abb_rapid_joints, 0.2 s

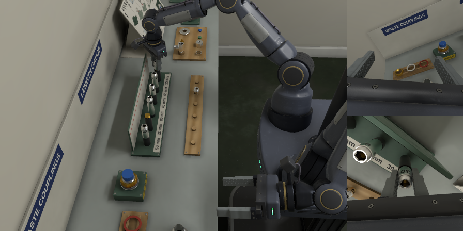R joints 21 48 10 59 -29 70 134, 588 -397 97, 0 0 -100, 65 -76 0, 24. L joints 59 -31 -5 144 85 60 24, 322 342 321, 98 -7 -21, -15 -89 -43, 110. Torso joints 495. Base. Camera 373 743 1047, 9 -66 -74, -100 -8 -5
T_ROB_R: MoveAbsJ [21.5,48.0,10.1,59.0,-28.8,70.1,133.9], vmax, fine, tool0;
T_ROB_R: g_MoveTo 24.3;
T_ROB_L: MoveAbsJ [59.3,-31.3,-5.3,144.0,85.5,59.8,24.4], vmax, fine, tool0;
T_ROB_L: g_MoveTo 110.0;
Set_torso [494.6];
Set_base [0.0,0.0,0.0];

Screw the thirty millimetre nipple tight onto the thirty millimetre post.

T_ROB_R: MoveAbsJ [21.2,48.0,9.7,58.9,-28.5,70.2,140.8], vmax, fine, tool0;
T_ROB_R: g_MoveTo 37.3;
T_ROB_L: MoveAbsJ [59.3,-31.4,-5.2,143.9,85.4,59.8,24.6], vmax, fine, tool0;
Set_base [0.0,-0.1,0.0];
